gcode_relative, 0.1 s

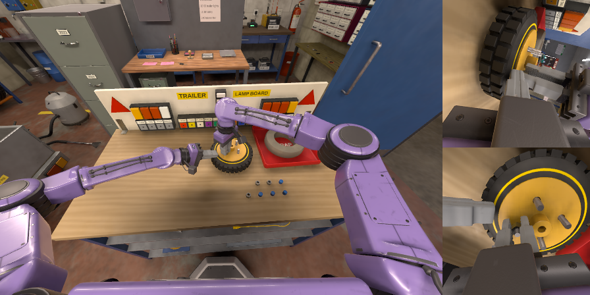R 552 -26 77, -1 0 -100, 75 -66 0, 16. L 542 24 67, 38 -85 -36, 15 -33 93, 0. Base. Head -1 48. Camera 126 -2 569, 67 -1 -74, -1 -100 0

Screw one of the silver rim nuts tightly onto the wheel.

T1 G91 G1 X-1.8 Y0.4 Z-0.1 A0.2 B0.0 C12.3 S26.1
T2 G91 G1 X0.0 Y0.0 Z0.0 A0.0 B0.0 C0.0 S0.1
